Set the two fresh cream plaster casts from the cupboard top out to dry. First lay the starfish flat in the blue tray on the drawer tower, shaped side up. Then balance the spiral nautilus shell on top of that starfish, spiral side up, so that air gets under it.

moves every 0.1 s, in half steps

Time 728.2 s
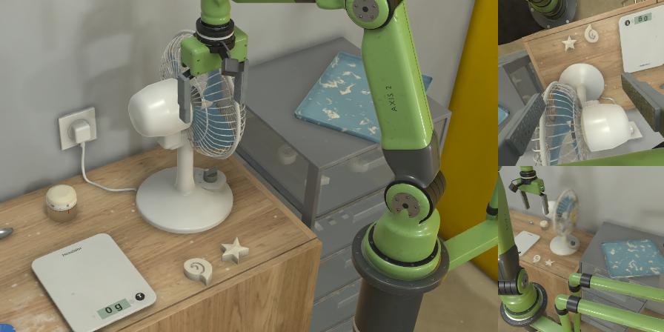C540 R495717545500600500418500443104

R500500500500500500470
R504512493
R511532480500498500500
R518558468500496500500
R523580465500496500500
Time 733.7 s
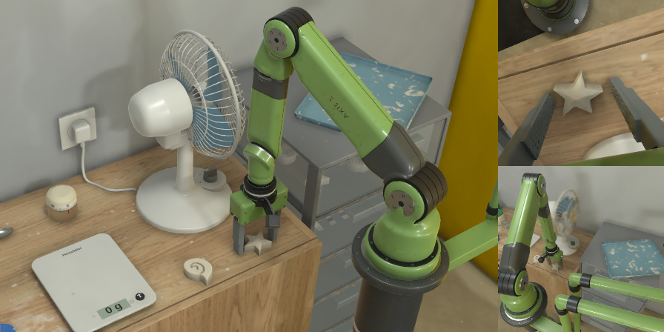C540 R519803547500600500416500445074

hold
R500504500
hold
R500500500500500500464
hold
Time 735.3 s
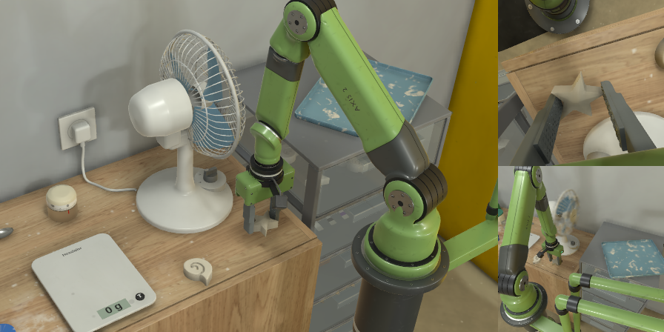C540 R522788548500600500416500445051

R559406519
R574414527
R578422536
R574426552
R566428567
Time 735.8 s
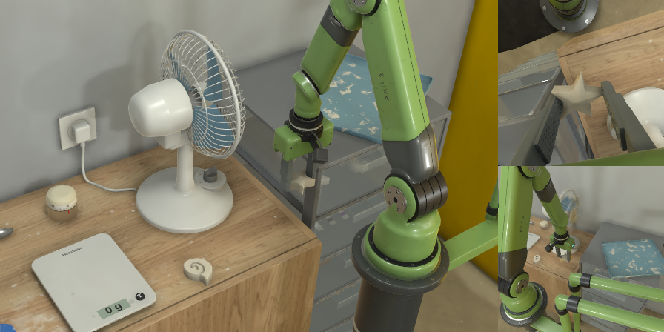C540 R540767558499600500416499445051

R560438581
R557452592
R559468602
R558482604
R556490607
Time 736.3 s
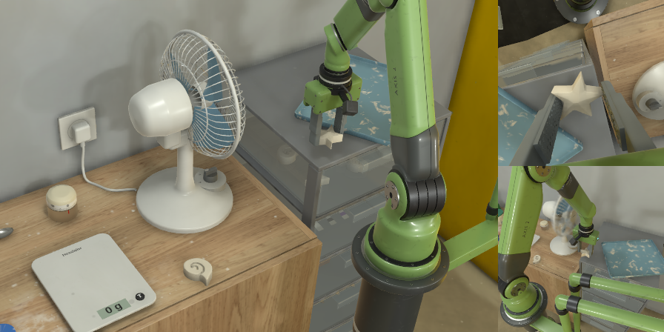C540 R555758581500600499416499445051

R554494607
R556496607
R554500607
R554502607
R553506608
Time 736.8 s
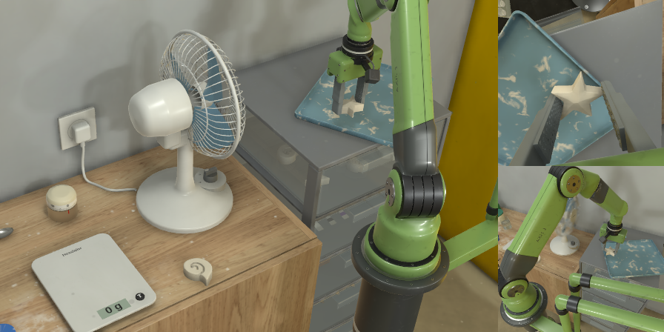C540 R568757609500600499416500445051

R554508607
R551514602
R546520593
R539526581
R526530557
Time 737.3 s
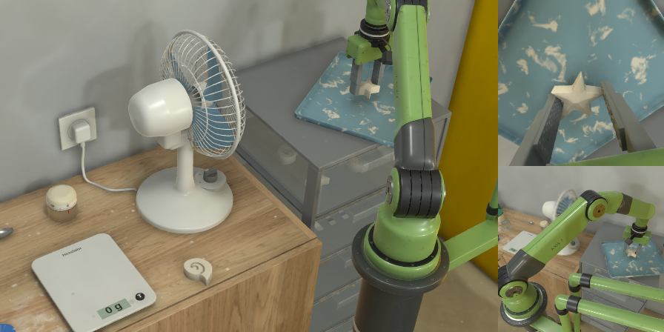C540 R580762632500600499416500445051

R516532535
R507522517
hold
hold
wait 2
R500502500
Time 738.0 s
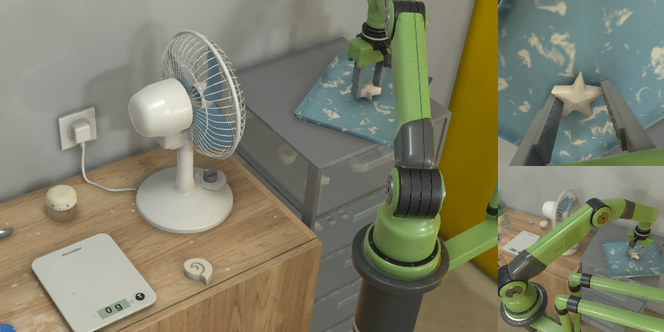C540 R581765635500600500416500445051

R500506500
R500510500
R500512500
R500512500
R500512500
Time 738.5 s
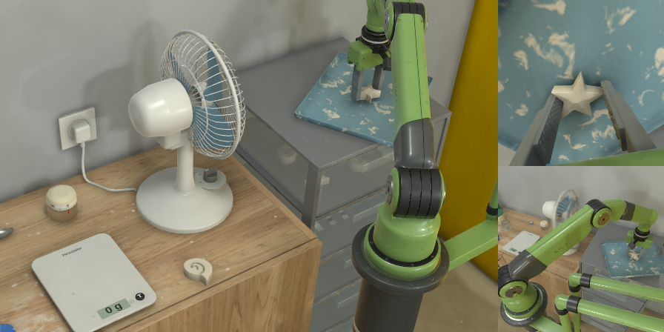C540 R581768635500600500416500445051

R500512500
R500512500
R500500500
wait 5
R500500500500500500524
hold
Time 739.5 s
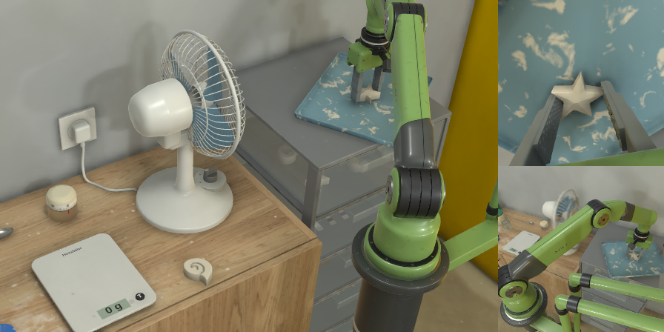C540 R581769635500600500416500445051

hold
hold
hold
hold
R500492500
